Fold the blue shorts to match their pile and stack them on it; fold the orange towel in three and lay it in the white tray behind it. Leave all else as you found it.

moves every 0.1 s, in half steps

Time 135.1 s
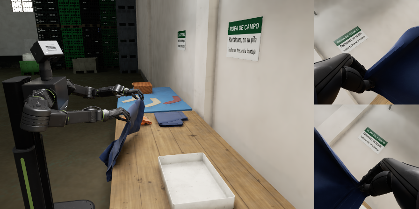C516 R464601533564571529564429529000t511533605i519541605m504544606r489538603l477540592e390567447 L475601641568571481432571519000t514470605i518458605m504458606r490461602l477460591e363599687

B556501500
B552501500
B547500500
B542499500
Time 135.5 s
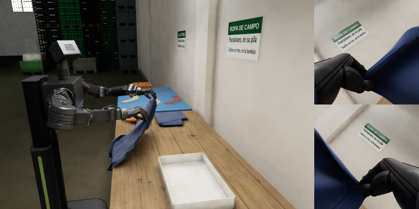C516 R486601537564571529565429529000t511533605i519541605m504544606r489538603l477540592e411567451 L497601645568571481432571519000t514470605i518458605m504458606r490461602l477460591e385599691

B536500500
B529500500
B522500500
B514500500
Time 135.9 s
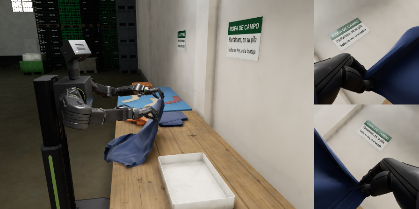C516 R499601539564571529564429529000t511533605i519541605m504544606r489538603l477540592e424567453 L510601647568571481432571519000t514470605i518458605m504458606r490461602l477460591e398599693

hold
hold
hold
L497498499
